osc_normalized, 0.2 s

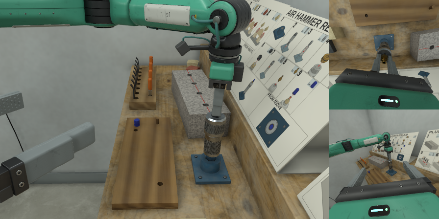R 470 -142 352, 58 81 -7, 81 -59 0, 110. L 735 170 193, -1 0 -100, 26 97 0, 20. Base. Camera 587 -391 498, 4 88 -48, 100 -3 1

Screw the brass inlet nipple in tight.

[0.000, 0.000, 0.000, 0.000, 0.000, 0.000, -1.00, 0.000, 0.000, 0.000, 0.000, 0.000, 0.000, 0.39, 0.000, 0.000, 0.000]
